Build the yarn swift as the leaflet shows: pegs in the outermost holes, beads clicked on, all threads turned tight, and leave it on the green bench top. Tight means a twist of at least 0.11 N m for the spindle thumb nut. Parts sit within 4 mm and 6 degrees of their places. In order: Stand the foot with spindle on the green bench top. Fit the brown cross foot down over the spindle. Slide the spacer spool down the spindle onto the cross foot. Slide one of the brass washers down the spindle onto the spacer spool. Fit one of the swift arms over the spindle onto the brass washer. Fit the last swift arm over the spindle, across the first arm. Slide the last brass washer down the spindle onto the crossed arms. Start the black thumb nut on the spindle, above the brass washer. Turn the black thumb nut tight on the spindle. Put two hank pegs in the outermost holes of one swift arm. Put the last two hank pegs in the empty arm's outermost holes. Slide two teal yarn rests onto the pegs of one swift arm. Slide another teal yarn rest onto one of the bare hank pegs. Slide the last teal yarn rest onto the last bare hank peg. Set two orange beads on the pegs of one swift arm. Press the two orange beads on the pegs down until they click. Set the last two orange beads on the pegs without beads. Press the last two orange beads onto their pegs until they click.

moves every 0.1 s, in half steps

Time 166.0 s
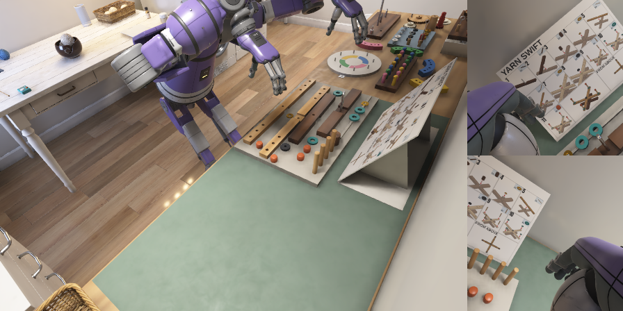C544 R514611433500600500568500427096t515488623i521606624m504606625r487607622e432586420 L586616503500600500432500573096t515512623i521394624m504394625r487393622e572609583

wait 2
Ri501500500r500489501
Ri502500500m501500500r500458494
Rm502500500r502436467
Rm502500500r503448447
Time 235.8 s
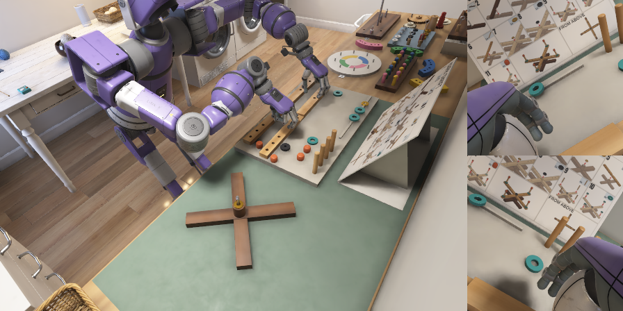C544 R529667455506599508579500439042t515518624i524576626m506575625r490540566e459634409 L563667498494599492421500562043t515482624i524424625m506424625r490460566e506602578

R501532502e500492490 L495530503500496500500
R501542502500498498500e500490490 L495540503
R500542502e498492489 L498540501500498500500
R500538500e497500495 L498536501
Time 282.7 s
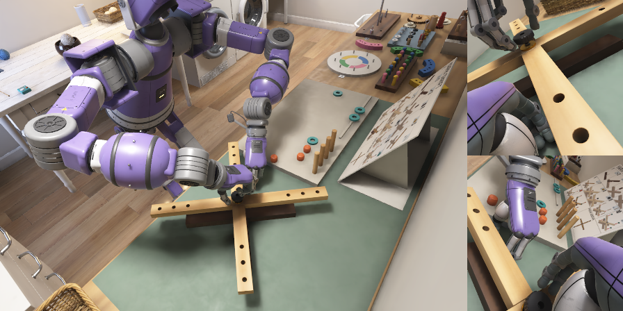C544 R488660372500600500582500557046t515516624i524577625m506578625r490541566e401596363 L496683408483598499495500600020t515471624i523436625m506435625r490460566e530618501

R502502500500392500500
R502500500500388500500e610514522
R500500500500386500500 L500500500
R500500500500386502500e615506544
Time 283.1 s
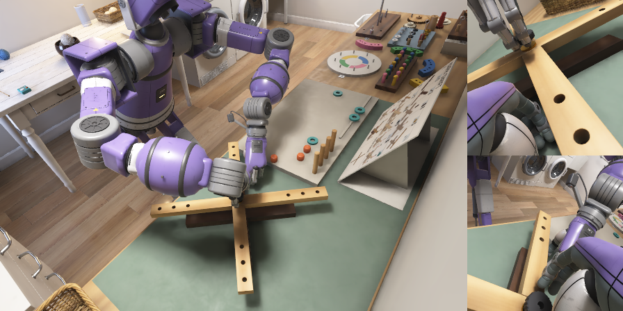C544 R489660372501600501516498599046t515516624i524577625m506578625r490541566e423600368 L496682407483598499495500600020t515471624i523436625m506435625r490460566e530618501

R500502500498388501500
R500500498496388501500e587494549
R500500498496410501500
R500498498495450503500
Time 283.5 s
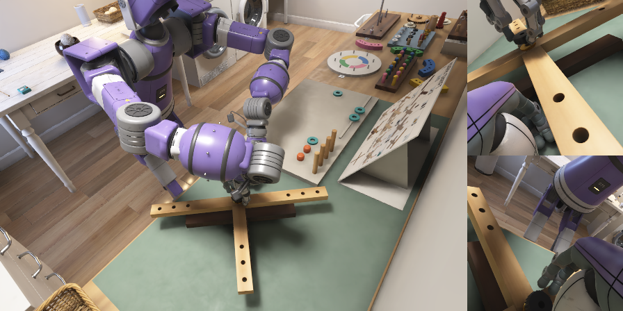C544 R489660372500600502434499575046t515516624i524577625m506578625r490541566e441600377 L496683408483598499495500600020t515471624i523436625m506435625r490460566e530618501

hold
hold
Rt500505500i500495500m500495500
R500500500500500500500t500510500i500490500m500489500
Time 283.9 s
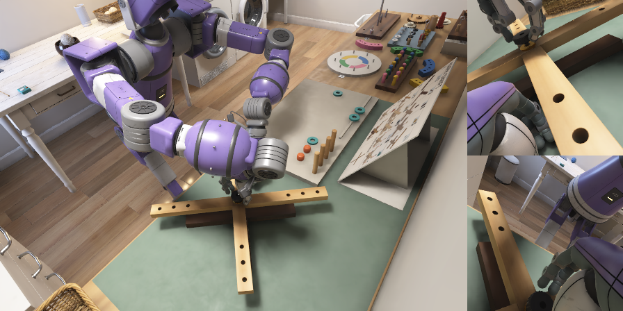C544 R489660372499600501430499571046t515516624i524577625m506578625r490541566e442600378 L496683407483598499495500600020t515471624i523436625m506435625r490460566e530618501

Rt500512500i500488500m500488500
Rt500503500i499499500m500499500
Rt501512497i499495499m500496498r500500498
Rt502526491i498488496m499489495r500500497
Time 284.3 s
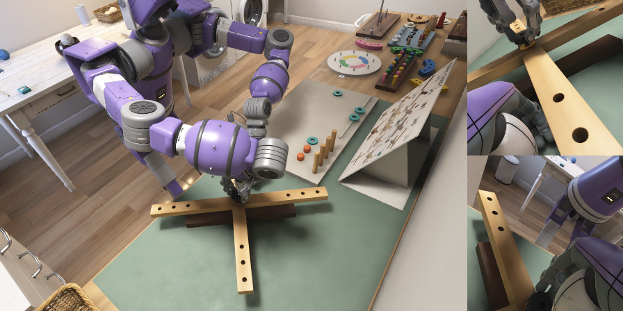C544 R489660372499600501430499571029t515526624i524570625m506570625r490541566e442600378 L496683408483598499495500600020t515471624i523436625m506435625r490460566e530618501

Rt504536485i498481494m499482493
Rt504533486m499483493r500500497
R500500500500508500500t504535485i497479494m500481493r500500497
R500502500500524500500
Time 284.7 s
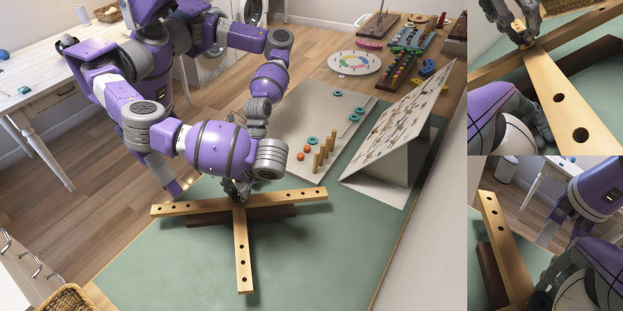C544 R489660372499600501431499573025t515529623i524568625m506568625r490541562e442600378 L496683408483598499495500600020t515471624i523436625m506435625r490460566e530618501

R500504500500548500500i497479493m500481492r500500497
R500506500500580500500t504534486i497481494m499482493e442502468
R500506498500602498500t504531488i497483495m499484494r500501497
R500506498500612498500t503528489i497485495m499486494e396494453
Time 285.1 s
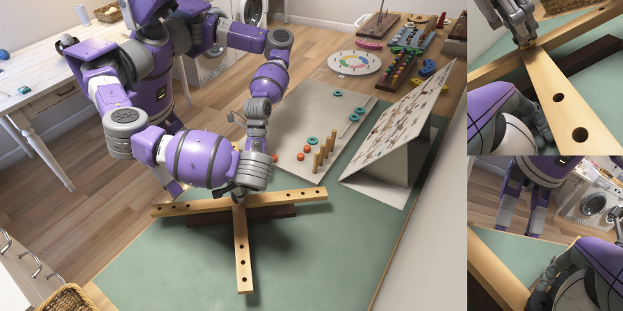C544 R489660372499600501478499597025t515528624i524568625m506567625r490541559e431601371 L496683408483598499495500600020t515471624i523436625m506435625r490460566e530618501

R500506498500616498500t503526490i498486495m499487495r500501498
R500506500500616500500t502525492i498486496m500488496r500501498
R502504500500612498500t502525491e388486478
R502504499500608498500t502528490i497485496m500487496r500501499
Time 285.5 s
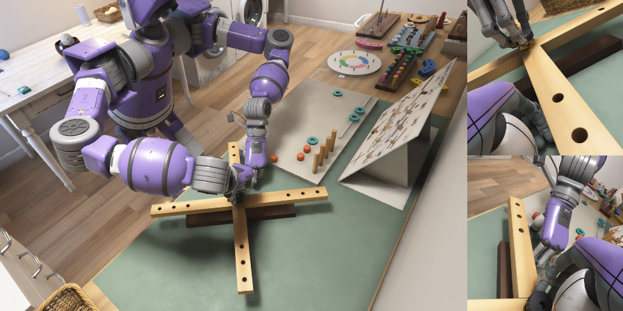C544 R488660372500600500557500582025t516527624i524568625m506567625r490542556e408598364 L496683408483598499495500600020t515471624i523436625m506435625r490460566e530618501

R502506499500600498500e423464496
R502506500500584498500
R502506499500572498500e472456506
R502506499500566498500t502527490i498486496m500489495
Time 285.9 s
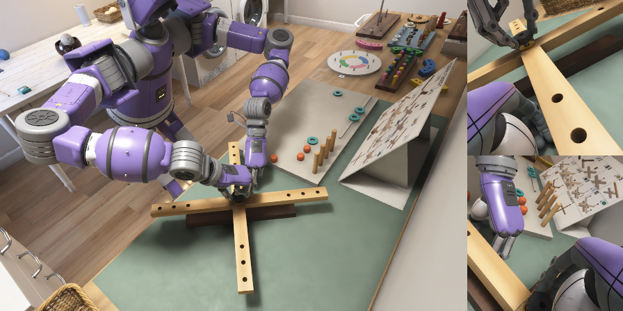C544 R488660372500600500595500531025t516527624i524567625m506566625r490543556e396590364 L496683408483598499495500600020t515471624i523436625m506435625r490460566e530618501

R500506500500564500500e490466506
R500506500500558500500e494498501
R502506500500558500500e495518497
R502506499500560500500t503530489i498486496m499488496e503534495
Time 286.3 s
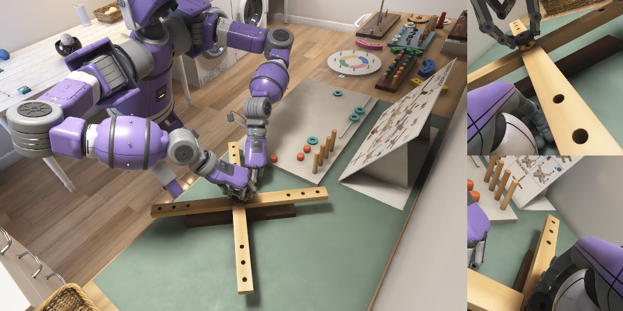C544 R488660372500600501600500492025t515527624i524567625m506566624r490543556e394587364 L496682408483598499495500600020t515471624i523436625m506435625r490460566e530618501

R502506499498578500500e514548493 Le500502500
R502504499498598500500
R503504497499610498500
R505504497498610500500t503529490
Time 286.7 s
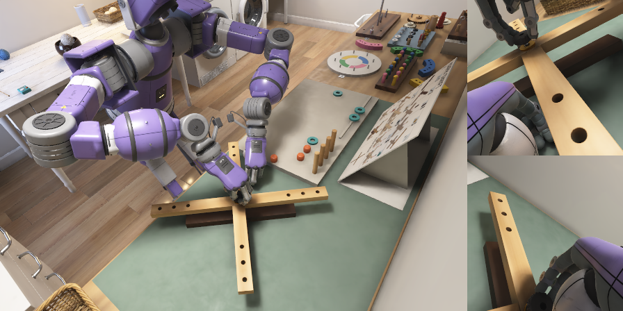C544 R488660372501600501569500428025t514526624i524566625m505566625r490543556e402594364 L496683408483598499495500600020t515471624i523436625m506435625r490460566e530618501

R505504497498614500500e605504515
R502504499498612501500t504527491i498487496m500489496e611492526
R500504498498612501500i498488496
R500504498498614501500t505526491i498489496m501490496e595500535
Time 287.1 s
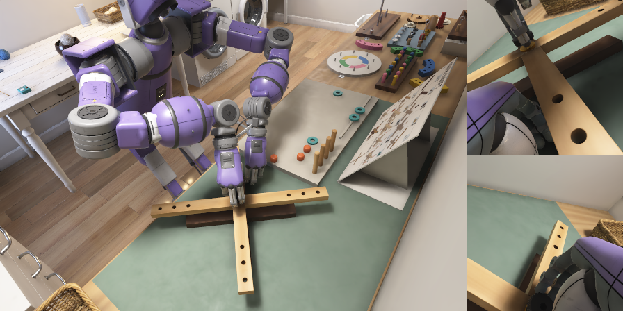C544 R489660372501600500503500400025t514526624i524566625m505567625r490543556e423594368 L496682408483598499495500600020t515471624i523436625m506435625r490460566e530617501

R500504500500612502500e589478542
R500504500500612502500e582468546
R500504498500614502500t505530489i498486496m499487495e573470548
R500502498500608502500t505534486i497483495m499485494e560484541
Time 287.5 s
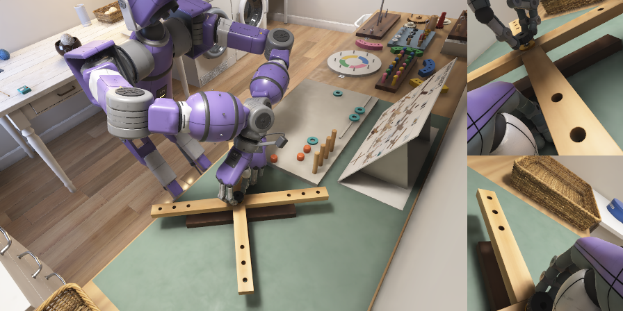C544 R489660372500600500422500438025t514527624i524567625m506567625r490543556e440589377 L496683408483598499495500600020t515471624i523436625m506435625r490460566e530618501

R500502498498578500500t505535486m499484494
Rt505534486
R500502500500506500500m500485494
Rt505532487
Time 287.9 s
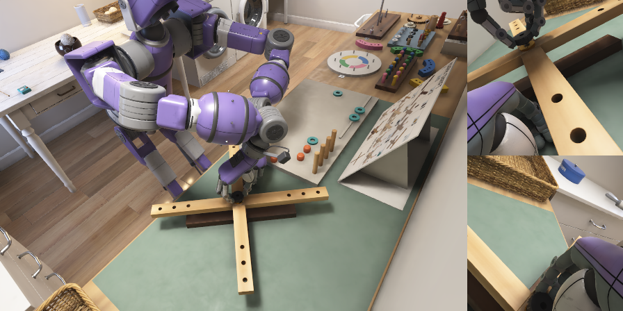C544 R489660372500600499405499468025t515527624i523567625m505567625r490543556e444589380 L496682408483598499495500600020t515471624i523436625m506435625r490460566e530618501

Rt505530489i498484495m500487495
Rt504525491i499486496m500489496
Rt501511498i499494499m500495499
Rt499500500i499500500m500501500
Rt499499500i499501500m500501500
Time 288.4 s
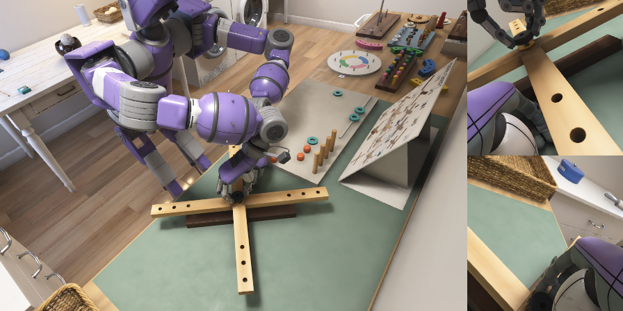C544 R489660372499600499405499469027t515526624i523568625m505568625r490543556e444589380 L496683408483598499495500600020t515471624i523436625m506435625r490460566e530618501

Rt500499500i500502500m500502500
Rt500498500i500502500m500502500
Rt500496500i500504500m500504500
Rt500490500i500509500m501509500r500498505
Rt500492500i500507500m501507500r500499505
